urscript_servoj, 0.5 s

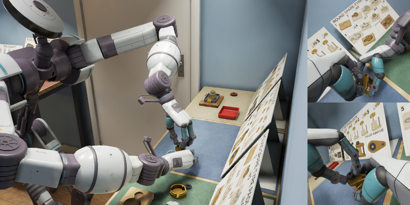R joints 114 35 -109 95 -4 15 152, 709 127 34, -42 78 -46, 87 49 2, 30, tips 21 32 153, 30 83 155, 6 82 154. L joints 140 48 -119 122 54 -58 77, 706 128 91, 3 2 -100, -98 18 -3, 18, tips 21 -38 153, 33 -76 154, 8 -77 154. Torso joints 397. Camera 1203 -790 726, -51 76 -40, 84 54 -5
servoj([1.9857, 0.6038, -1.9102, 1.6542, -0.0672, 0.2576, 2.6513]) # right
rq_move(191) # right
set_thumb([0.021, 0.032, 0.153]) # right
set_index([0.030, 0.083, 0.155]) # right
set_middle([0.006, 0.082, 0.154]) # right
servoj([2.4515, 0.8345, -2.0799, 2.1213, 0.9488, -1.0052, 1.3386]) # left
rq_move(216) # left
set_thumb([0.021, -0.038, 0.153]) # left
set_index([0.033, -0.076, 0.154]) # left
set_middle([0.008, -0.077, 0.154]) # left
set_torso([0.397])

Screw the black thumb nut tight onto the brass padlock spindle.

servoj([1.9868, 0.6036, -1.9112, 1.6538, -0.0667, 0.2596, 2.6528]) # right
rq_move(224) # right
set_thumb([0.025, 0.055, 0.147]) # right
set_index([0.029, 0.065, 0.150]) # right
set_middle([0.006, 0.074, 0.151]) # right
servoj([2.5286, 0.8767, -2.1997, 2.0078, 1.4133, -0.5623, 0.4320]) # left
rq_move(248) # left
set_thumb([0.021, -0.052, 0.149]) # left
set_index([0.032, -0.069, 0.152]) # left
set_middle([0.008, -0.071, 0.152]) # left
